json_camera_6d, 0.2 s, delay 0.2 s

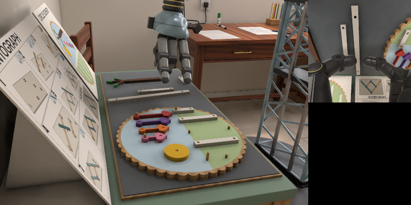R 25 -95 851, -15 93 32, 27 35 -90, 11, tips 0 -18 158, 30 125 157, 0 16 160, -30 120 161. Camera 1123, 2 -91 -42
{"arm": {"position": [0.025, -0.095, 0.851], "rotation": [0.952, 0.049, 0.301, 0.265, 0.354, -0.897], "gripper": 0.011, "thumb": [0.000, -0.018, 0.158], "index": [0.030, 0.125, 0.157], "middle": [0.000, 0.016, 0.160], "ring": [-0.030, 0.120, 0.161]}}

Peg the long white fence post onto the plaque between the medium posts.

{"arm": {"position": [0.006, -0.072, 0.903], "rotation": [0.964, -0.085, 0.252, 0.266, 0.374, -0.889], "gripper": 0.012, "thumb": [0.000, -0.019, 0.158], "index": [0.030, 0.125, 0.157], "middle": [0.000, 0.017, 0.160], "ring": [-0.030, 0.124, 0.157]}}
